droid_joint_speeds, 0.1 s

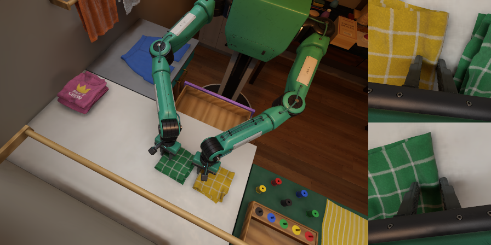R joints 74 19 -82 55 -109 73 44, 793 -158 795, 19 4 -98, -12 -99 -7, 36. L joints 76 0 -85 39 68 -76 39, 795 28 795, 18 6 -98, -3 -100 -6, 25. Torso joints 598. Base. Camera 1068 -25 1664, -48 -13 -87, -42 91 9

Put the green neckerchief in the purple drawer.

[0.00, 0.00, 0.00, 0.00, 0.00, 0.00, 0.00, 0.72, 0.00, 0.00, 0.00, 0.00, 0.00, 0.00, 0.00, 0.78, 0.000, 0.000, -0.001, -0.01]
